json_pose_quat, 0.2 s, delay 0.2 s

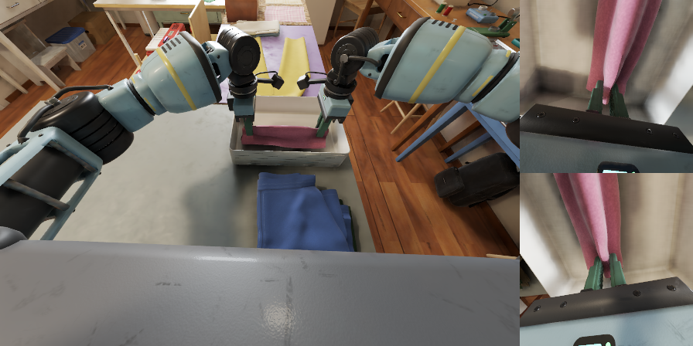R 585 -164 45, -6 4 -100, 100 2 -6, 13. L 584 47 43, -5 -6 -100, -100 -1 5, 12. Base. Camera 202 2 429, 51 2 -86, 4 -100 0
{"right": {"position": [0.585, -0.164, 0.045], "rotation": [0.038, -0.700, -0.713, 0.005], "gripper": 0.013}, "left": {"position": [0.584, 0.047, 0.043], "rotation": [0.040, 0.711, -0.702, 0.004], "gripper": 0.012}, "base": [0.000, 0.000, 0.000]}

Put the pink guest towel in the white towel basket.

{"right": {"position": [0.569, -0.165, 0.042], "rotation": [0.066, -0.701, -0.709, 0.039], "gripper": 0.007}, "left": {"position": [0.568, 0.048, 0.040], "rotation": [0.070, 0.713, -0.697, -0.028], "gripper": 0.006}}
